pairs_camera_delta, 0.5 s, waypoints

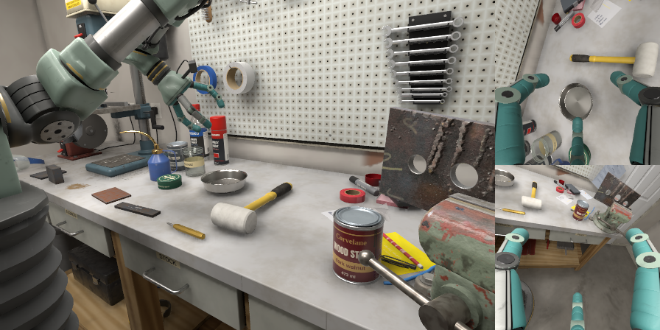R -234 42 224, 77 24 59, 51 33 -79, 142, tips 0 -82 147, 71 41 147, -71 41 147. L -108 -127 827, 70 64 31, 8 37 -93, 95, tips 0 60 147, 46 -27 147, -47 -27 147. Camera 349, -6 -96 -28

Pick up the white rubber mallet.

R: position x=+0 y=+0 z=+0 rotation rx=+0.0 ry=+0.0 rz=-0.1 | L: position x=+35 y=+108 z=-77 rotation rx=-3.7 ry=+28.7 rz=+20.5 grip=+5 thumb thumb_x=+0 thumb_y=-2 thumb_z=-1 index index_x=+4 index_y=-3 index_z=-1 middle middle_x=-4 middle_y=-3 middle_z=-1
